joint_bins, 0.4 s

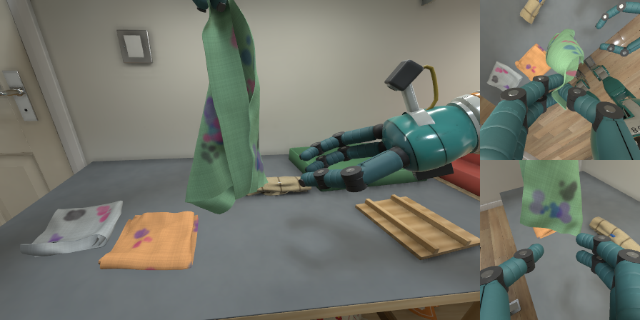R joints 42 76 -50 121 102 -22 57, 432 -123 175, 37 80 -47, 91 -41 0, 38, tips 0 -28 146, 12 27 147, -12 27 147. L joints 108 32 -59 74 -81 109 -65, 466 3 372, 0 -1 -100, -70 -72 0, 0, tips 0 6 146, 12 -4 147, -12 -6 148. Torso joints 484. Base. Head -4 24. Camera 200 -7 295, 91 -6 -41, -7 -100 0

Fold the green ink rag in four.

127 128 128 128 128 128 128 76 128 128 128 128 128 128 128 128 128 128 128 128 128 128 128 128 0 128 128 128 128 128 128 128 128 128 128 128 128 128 128 128
